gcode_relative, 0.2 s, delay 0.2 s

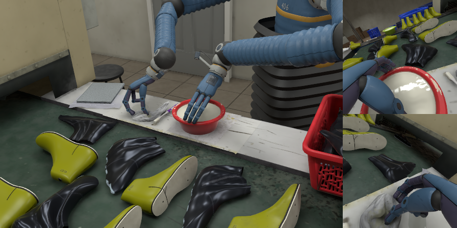R 793 167 777, 14 28 -95, 94 -33 4, 41, tips 14 13 144, 24 69 142, 6 69 142, -9 31 70. L 608 316 828, 36 -18 -91, -53 -85 -5, 116, tips 15 50 122, 23 -135 125, 6 -135 125, -11 -135 120. Camera 886 1420 1452, -15 -86 -49, -97 21 -7

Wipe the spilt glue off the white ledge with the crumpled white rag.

T1 G91 G1 X-0.3 Y1.5 Z0.0 A0.0 B0.0 C0.1 S40.1
T2 G91 G1 X-0.4 Y0.8 Z0.1
